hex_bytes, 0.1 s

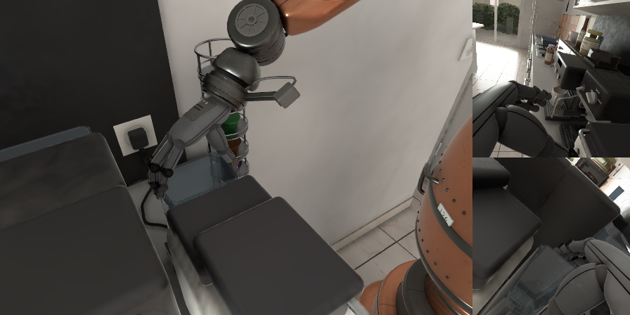R -66 305 320, -2 97 -26, -86 -14 -49, 81, tips 13 -18 99, 18 95 101, 3 94 103, -11 95 99. L 125 179 32, -62 47 63, 71 0 70, 81, tips 13 10 103, 18 -89 104, 3 -89 105, -11 -90 102. Camera 1425, -3 63 77, 100 4 0

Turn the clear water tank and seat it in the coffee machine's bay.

7F580D81782080C80800080980F8048008008007F37F88027FD7F4808800800800800800800000800800800800800800800800800800800800
